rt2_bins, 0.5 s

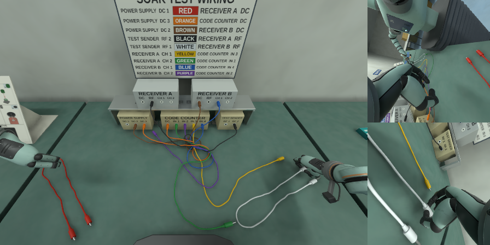R 396 -473 16, 14 -32 -94, 92 39 0, 2, tips 14 28 90, 16 49 92, 6 36 56. L 334 352 201, 32 -12 -94, 34 94 0, 8, tips 15 -25 90, 14 -55 92, 5 -36 62. Base. Head 0 39. Camera 150 0 554, 68 0 -73, 0 -100 0

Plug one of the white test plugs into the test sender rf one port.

0 129 129 136 128 129 132 255 130 135 123 129 122 123 128 128 127 128 128 128 128 128 128 228 128 128 128 128 128 128 128 128 128 128 128 128 128 128
